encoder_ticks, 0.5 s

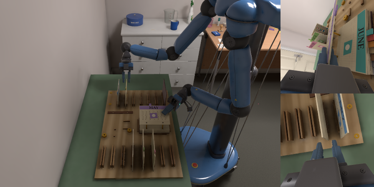R joints 1 27 77 33 -102 -83, 598 -105 101, 1 53 -85, 100 -1 1, 26. L joints -46 -25 112 -78 -89 16, 371 229 109, 70 68 -21, 2 -31 -95, 6. Torso joints 688. Base. Camera 525 1143 973, -1 -79 -62, -100 2 0
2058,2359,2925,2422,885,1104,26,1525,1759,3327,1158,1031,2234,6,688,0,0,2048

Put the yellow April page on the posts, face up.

2054,2359,2923,2421,889,1106,26,1522,1757,3324,1164,1036,2233,0,688,0,0,2048
